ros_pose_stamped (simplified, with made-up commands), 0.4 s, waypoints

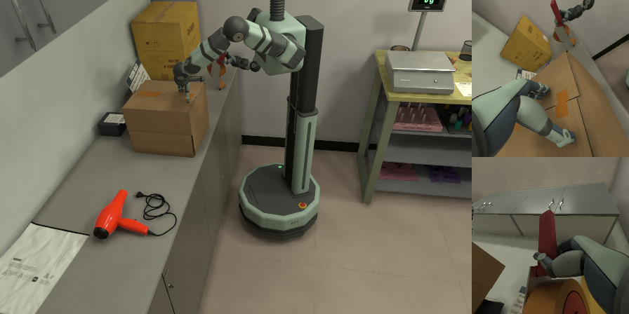R 247 -368 997, 88 46 -10, 21 -18 96, 0, tips 36 38 98, 15 55 105, 4 42 104, -10 39 99. L 506 57 1063, 0 -3 -100, 3 100 -3, 81, tips 12 9 102, 18 -89 104, 3 -90 105, -11 -90 102. Base. Camera 653 1513 1895, -19 -74 -64, -96 28 -4
right_pose: {position: {x: 0.2468, y: -0.3681, z: 0.9970}, orientation: {x: 0.462, y: 0.580, z: 0.615, w: 0.269}}
right_gripper: {position: 0.0000}
right_thumb: {thumb_x: 0.0358, thumb_y: 0.0379, thumb_z: 0.0985}
right_index: {index_x: 0.0153, index_y: 0.0550, index_z: 0.1053}
right_middle: {middle_x: 0.0042, middle_y: 0.0417, middle_z: 0.1043}
right_ring: {ring_x: -0.0100, ring_y: 0.0386, ring_z: 0.0986}
left_pose: {position: {x: 0.5060, y: 0.0573, z: 1.0635}, orientation: {x: 0.017, y: 1.000, z: -0.015, w: 0.002}}
left_gripper: {position: 0.0806}
left_thumb: {thumb_x: 0.0123, thumb_y: 0.0090, thumb_z: 0.1021}
left_index: {index_x: 0.0177, index_y: -0.0890, index_z: 0.1043}
left_middle: {middle_x: 0.0032, middle_y: -0.0897, middle_z: 0.1053}
left_ring: {ring_x: -0.0106, ring_y: -0.0897, ring_z: 0.1021}
base: {forward: 0.0000, left: 0.0000, turn_left: 0.000}

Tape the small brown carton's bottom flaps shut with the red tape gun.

right_pose: {position: {x: 0.2921, y: -0.3334, z: 0.9870}, orientation: {x: 0.494, y: 0.674, z: 0.498, w: 0.232}}
right_gripper: {position: 0.0003}
right_thumb: {thumb_x: 0.0206, thumb_y: 0.0734, thumb_z: 0.0675}
right_index: {index_x: 0.0162, index_y: 0.0241, index_z: 0.0896}
right_middle: {middle_x: 0.0043, middle_y: 0.0380, middle_z: 0.1028}
left_pose: {position: {x: 0.5070, y: 0.0579, z: 1.0564}, orientation: {x: 0.018, y: 1.000, z: -0.019, w: -0.001}}
left_thumb: {thumb_x: 0.0093, thumb_y: 0.0060, thumb_z: 0.1021}
left_index: {index_x: 0.0179, index_y: -0.0890, index_z: 0.1043}
left_middle: {middle_x: 0.0044, middle_y: -0.0887, middle_z: 0.1061}
left_ring: {ring_x: -0.0107, ring_y: -0.0898, ring_z: 0.1021}
base: {forward: 0.0000, left: -0.0002, turn_left: 0.000}
